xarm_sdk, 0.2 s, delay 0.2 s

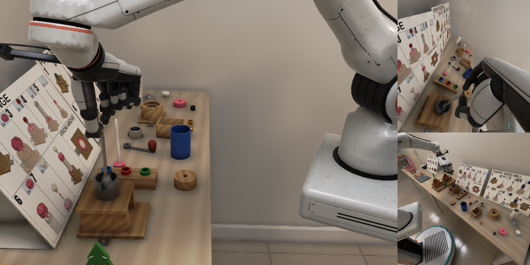R 574 307 234, 1 -9 -100, 25 -96 9, 7, tips 24 46 154, 25 85 157, 9 63 93, -14 60 82, -31 58 74. Base. Camera 105 914 606, 35 -82 -45, -91 -40 2
arm.set_servo_cartesian([574.3, 306.7, 234.5, 174.7, 0.5, 14.6])
arm.set_gripper_position(43)
arm.move_thumb(23.9, 45.7, 153.9)
arm.move_index(25.1, 85.4, 156.6)
arm.move_middle(9.4, 62.6, 93.0)
arm.move_ring(-14.0, 59.7, 82.0)
arm.move_little(-30.9, 58.4, 74.3)
base.move(0.0, 0.0, 0.0)

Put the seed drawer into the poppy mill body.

arm.set_servo_cartesian([574.4, 307.2, 257.6, 174.6, 0.7, 14.6])
arm.set_gripper_position(95)
arm.move_thumb(23.9, 39.8, 154.7)
arm.move_index(24.0, 92.5, 156.3)
arm.move_middle(8.4, 62.1, 103.5)
arm.move_ring(-14.0, 57.3, 91.2)
arm.move_little(-30.5, 56.5, 80.6)
